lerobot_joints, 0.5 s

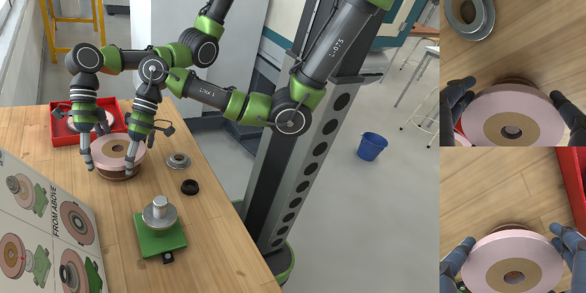R joints -13 20 76 34 -78 128, 575 -36 57, -13 1 -99, -40 -92 4, 108, tips 0 -63 145, 12 60 147, -12 64 146. L joints -35 5 96 -38 -94 -92, 477 18 56, 7 -10 -99, 57 82 -5, 108, tips 0 63 145, 12 -61 146, -12 -63 146. Torso joints 743. Base. Camera 604 631 577, -43 -68 -60, -89 43 15
{"right_j1.pos": -13.5, "right_j2.pos": 19.7, "right_j3.pos": 76.3, "right_j4.pos": 33.6, "right_j5.pos": -77.8, "right_j6.pos": 127.7, "right_grip.pos": 86, "right_thumb_x.pos": 0.0, "right_thumb_y.pos": -63.4, "right_thumb_z.pos": 145.1, "right_index_x.pos": 11.5, "right_index_y.pos": 60.4, "right_index_z.pos": 146.7, "right_middle_x.pos": -11.5, "right_middle_y.pos": 63.8, "right_middle_z.pos": 145.9, "left_j1.pos": -35.1, "left_j2.pos": 5.0, "left_j3.pos": 95.7, "left_j4.pos": -37.6, "left_j5.pos": -93.7, "left_j6.pos": -92.0, "left_grip.pos": 86, "left_thumb_x.pos": 0.0, "left_thumb_y.pos": 63.4, "left_thumb_z.pos": 145.1, "left_index_x.pos": 11.5, "left_index_y.pos": -60.6, "left_index_z.pos": 146.5, "left_middle_x.pos": -11.5, "left_middle_y.pos": -62.9, "left_middle_z.pos": 146.0, "t1.pos": 742.6, "forward.pos": 0.0, "left.pos": 0.0, "turn_left.pos": 0.0}

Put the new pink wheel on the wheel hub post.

{"right_j1.pos": -13.9, "right_j2.pos": 18.9, "right_j3.pos": 77.4, "right_j4.pos": 33.7, "right_j5.pos": -77.9, "right_j6.pos": 128.4, "right_grip.pos": 75, "right_thumb_x.pos": 0.0, "right_thumb_y.pos": -55.7, "right_thumb_z.pos": 147.1, "right_index_x.pos": 11.5, "right_index_y.pos": 55.3, "right_index_z.pos": 147.8, "right_middle_x.pos": -11.5, "right_middle_y.pos": 56.7, "right_middle_z.pos": 148.3, "left_j1.pos": -35.0, "left_j2.pos": 6.1, "left_j3.pos": 94.7, "left_j4.pos": -37.6, "left_j5.pos": -93.2, "left_j6.pos": -91.9, "left_grip.pos": 76, "left_thumb_x.pos": 0.0, "left_thumb_y.pos": 60.4, "left_thumb_z.pos": 145.8, "left_index_x.pos": 11.5, "left_index_y.pos": -61.0, "left_index_z.pos": 146.4, "left_middle_x.pos": -11.5, "left_middle_y.pos": -55.7, "left_middle_z.pos": 147.4, "t1.pos": 742.7, "forward.pos": 0.0, "left.pos": -0.1, "turn_left.pos": 0.0}
